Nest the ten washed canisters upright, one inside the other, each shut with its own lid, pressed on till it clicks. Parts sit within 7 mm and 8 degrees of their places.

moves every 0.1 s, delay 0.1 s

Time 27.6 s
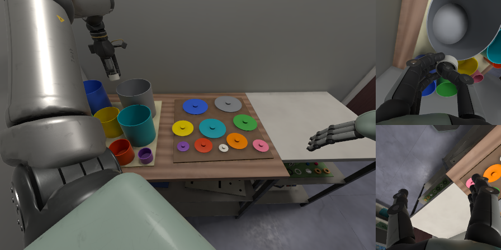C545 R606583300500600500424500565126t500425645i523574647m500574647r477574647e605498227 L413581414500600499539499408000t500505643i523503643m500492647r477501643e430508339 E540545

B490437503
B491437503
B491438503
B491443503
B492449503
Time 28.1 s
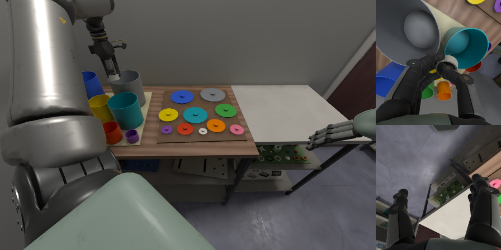C545 R606583300500600500424500565126t500425645i523574647m500574647r477574647e604498228 L412581414500600499539499408000t500505643i523503643m500492647r477501643e429508341 E540545

B494456502
B495467502
B497478501
Lt500485493i500504498m500523488 B499490501
hold
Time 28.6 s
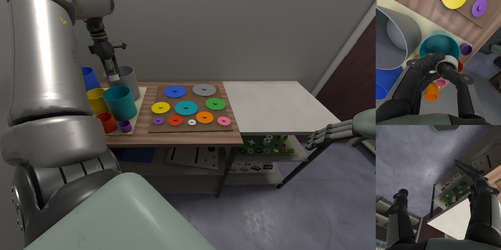C545 R606583301500600500424500565126t500425645i523574647m500574647r477574647e605498227 L412581415500600499539499408000t500505643i523503643m500492647r477501643e430509339 E540545

hold
hold
hold
hold
hold
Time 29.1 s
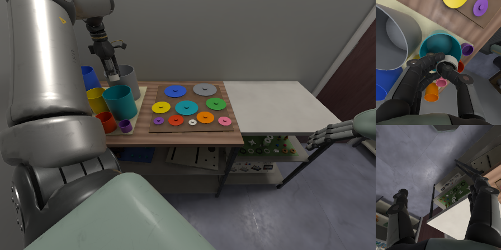C545 R606583300500600499424501565126t500425645i523574647m500574647r477574647e607498225 L413581414500600499539499408000t500505643i523503643m500492647r477501643e432509337 E540545

hold
hold
hold
L504501496500502500500
L510503493500504500500
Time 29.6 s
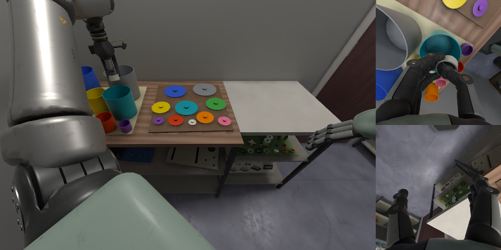C545 R606583300500600499424501565126t500425645i523574647m500574647r477574647e607498225 L413582414500600499539499408000t500505643i523503643m500492647r477501643e432509338 E540545

L518507489500507500500
L525511486500510500500m500524487r500505498
L533516482500514500500
L539521479500517500500
L541524478501517500500
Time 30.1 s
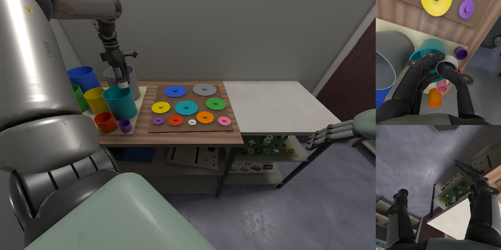C545 R606583300500600500424500565126t500425645i523574647m500574647r477574647e607498226 L426589407499600499520499402000t500505643i523503643m500492647r477501643e425506332 E540545

L542527478500517499500
L541529478500517499500
L540531478500517500500e499506504
L539531479500517500500e504506507
L539532479500517499500e507508510
